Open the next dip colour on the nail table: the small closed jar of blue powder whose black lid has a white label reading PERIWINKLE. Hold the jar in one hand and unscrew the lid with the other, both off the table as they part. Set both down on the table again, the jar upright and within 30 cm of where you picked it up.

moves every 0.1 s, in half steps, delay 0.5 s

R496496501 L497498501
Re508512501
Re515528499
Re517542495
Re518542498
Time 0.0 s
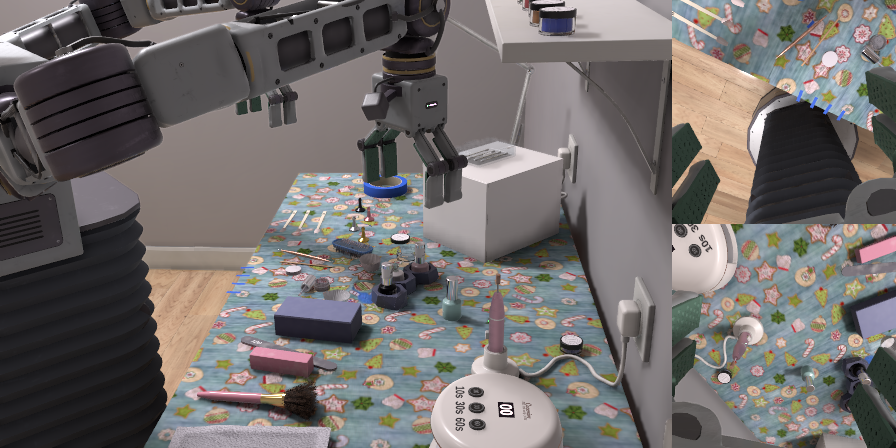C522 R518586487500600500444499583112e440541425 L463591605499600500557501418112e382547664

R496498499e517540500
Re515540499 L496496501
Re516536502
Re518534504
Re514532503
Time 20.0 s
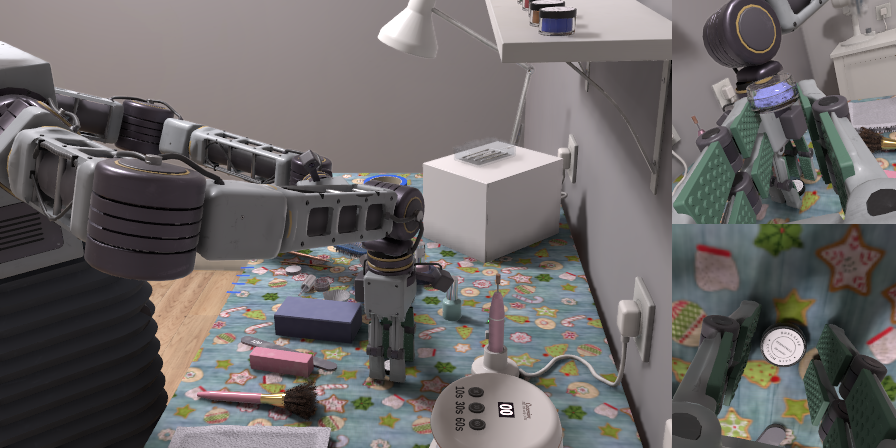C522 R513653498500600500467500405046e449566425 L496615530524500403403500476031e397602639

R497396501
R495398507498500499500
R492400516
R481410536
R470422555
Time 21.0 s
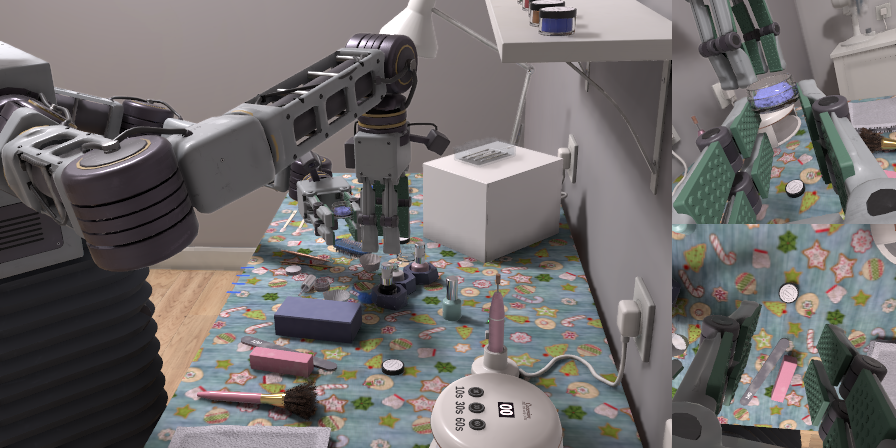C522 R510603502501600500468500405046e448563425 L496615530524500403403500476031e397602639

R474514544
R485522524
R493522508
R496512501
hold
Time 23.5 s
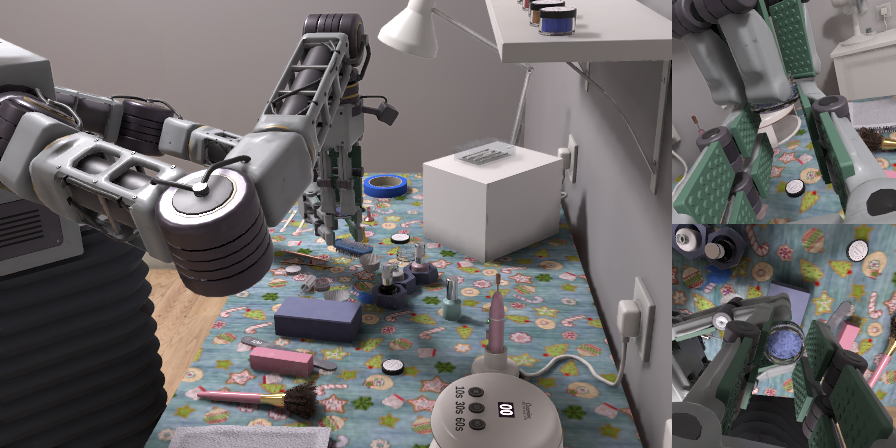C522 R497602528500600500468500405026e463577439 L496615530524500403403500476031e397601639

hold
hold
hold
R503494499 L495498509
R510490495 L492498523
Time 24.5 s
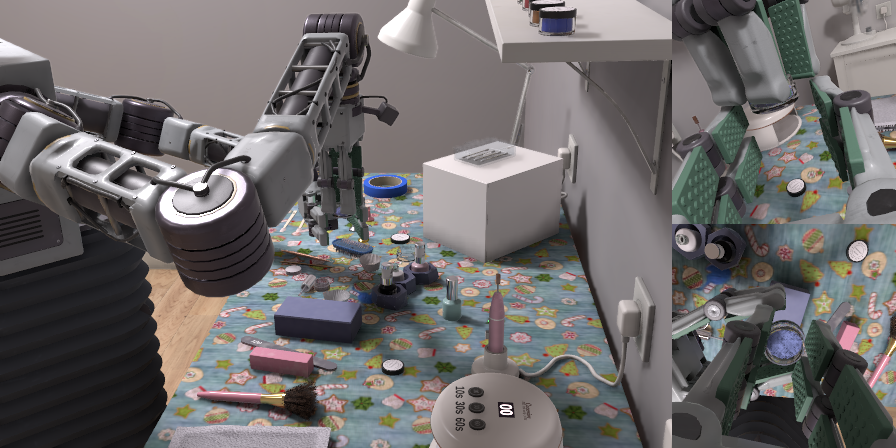C522 R497602528500600500468500405026e463577439 L496615531524500403403500476050e397601639

R557580472501512498500 L488496538
R547586476501512498500 L491496526
R534592482501512498500
R519590490499510497500
R506582494
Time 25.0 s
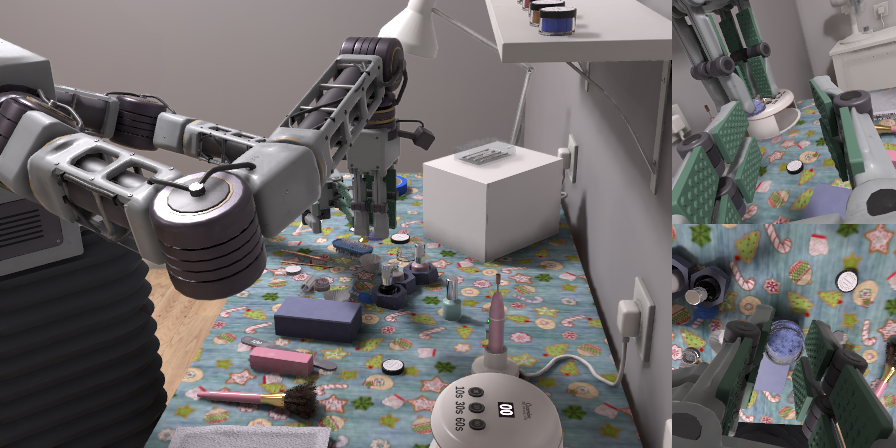C522 R510612522499600500462500407026e461577437 L493615544524500403403500476050e391601649

R500568500501502498500
R497554501
R497540501
R496526501500500500500
R496514501
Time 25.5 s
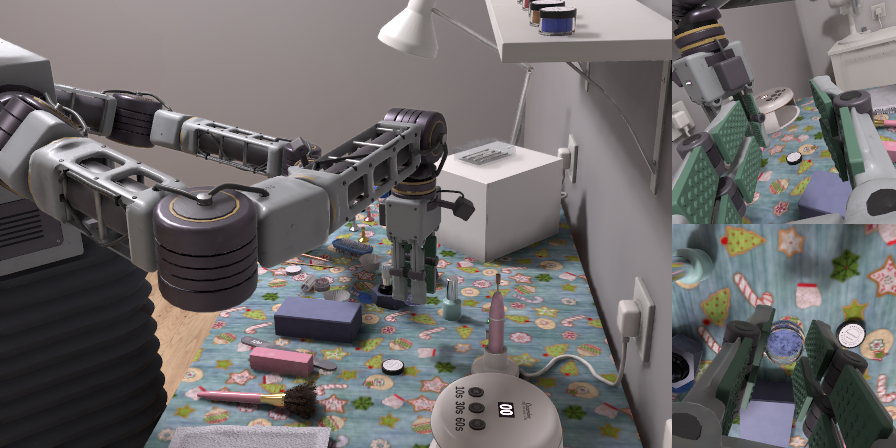C522 R523636516500600500452500412026e460581437 L491615550524500403403500476050e389600652

R498506499e506500506
R498502499500500500520
hold
hold
hold
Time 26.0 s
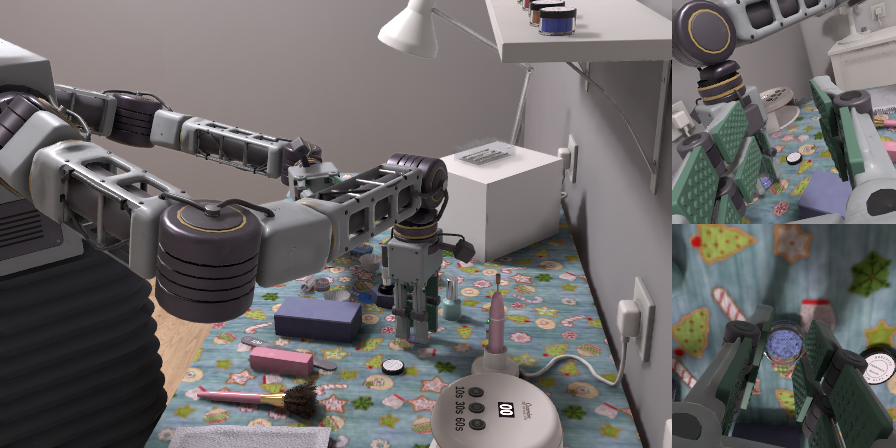C522 R523651516500600500452500412026e460584437 L491615550524500403403500476050e389600652

R497496501
hold
hold
hold
R498476499
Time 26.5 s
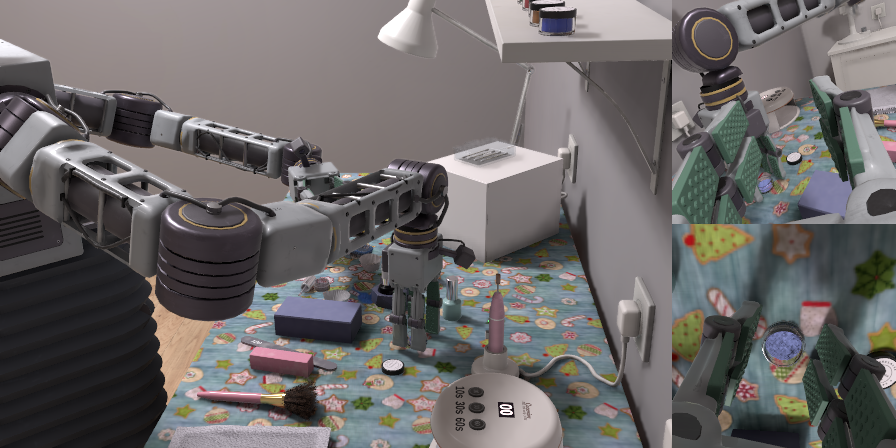C522 R523653516500600500452500412047e460583437 L491615550524500403403500476050e389601652

R498454499500500500524
R496434501
R494422500
R492418499
R490424499
R487434500
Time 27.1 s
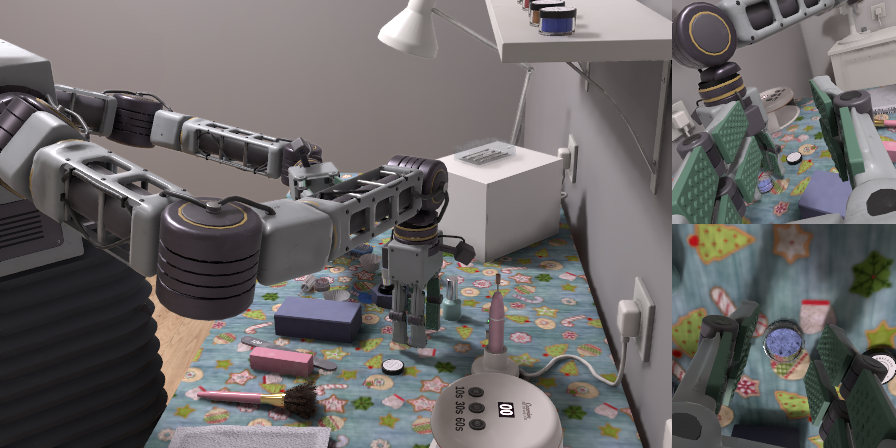C522 R523650516500600500452500412046e460583437 L491615550524500403403500476050e389601652

R485448499
R490470499
R494488500
hold
hold
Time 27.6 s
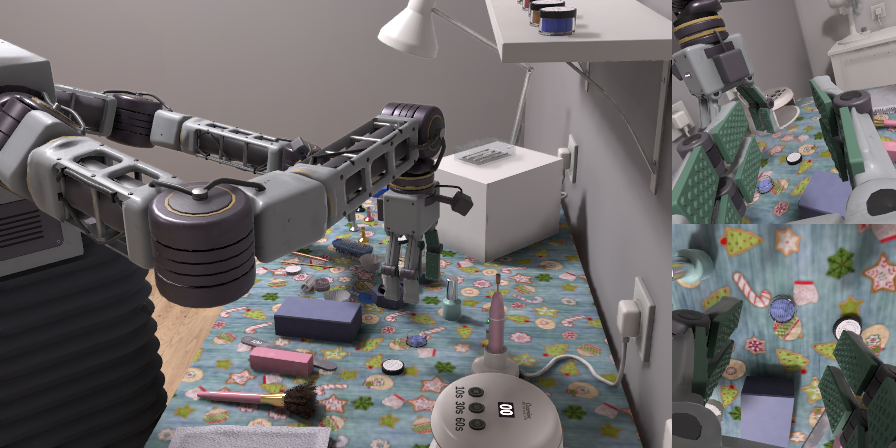C522 R521630516500600500452500412070e460579436 L491615550524500403403500476050e389601652

hold
hold
hold
hold
hold
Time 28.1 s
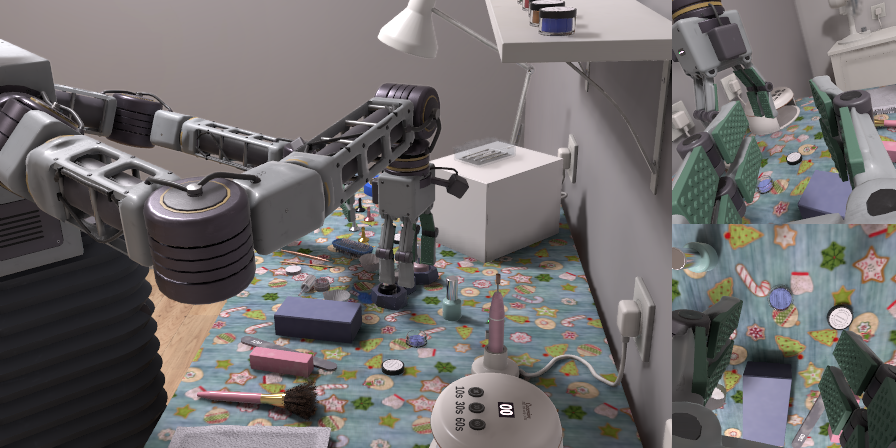C522 R520625515500600500452500412070e459577435 L491615550524500403403500476050e389601652

hold
hold
hold
hold
hold
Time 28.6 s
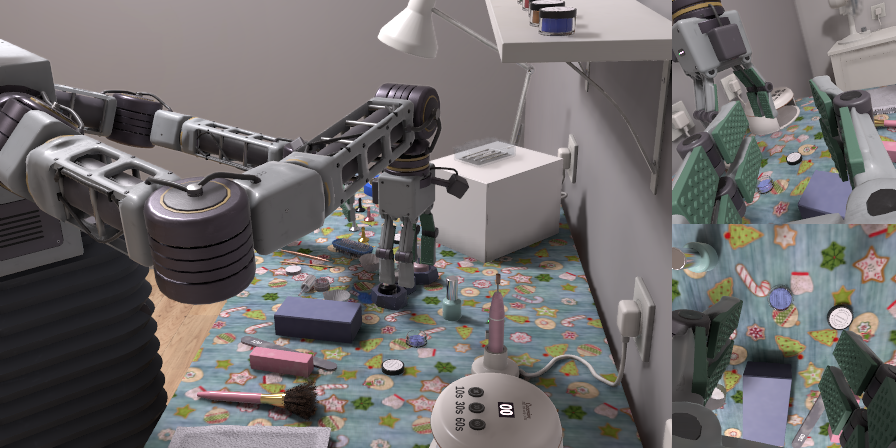C522 R520625515500600500452500412070e459577435 L491615550524500403403500476050e389600652

done
